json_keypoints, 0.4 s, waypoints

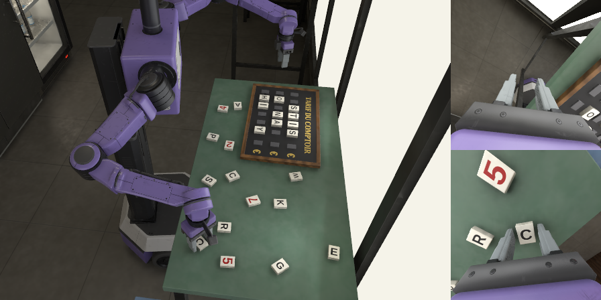R 195 -590 835, 0 0 -100, -79 -61 0, 48. L 588 324 883, 0 0 -100, 20 -98 0, 41. Base. Camera 236 -1225 1896, 4 70 -72, 100 -5 1
{"right": {"points": [194.3, -590.0, 955.1, 221.7, -569.4, 835.2, 167.7, -610.9, 835.1]}, "left": {"points": [587.8, 323.5, 1003.4, 594.2, 294.1, 883.3, 582.2, 353.9, 883.5]}, "base": [0.0, 0.0, 0.000]}

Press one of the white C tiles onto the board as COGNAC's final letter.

{"right": {"points": [194.4, -590.0, 960.0, 211.4, -577.4, 840.0, 178.1, -603.0, 840.0]}, "left": {"points": [585.3, 319.9, 1003.3, 592.6, 281.9, 883.2, 577.4, 358.4, 883.4]}, "base": [0.0, 0.0, -0.001]}
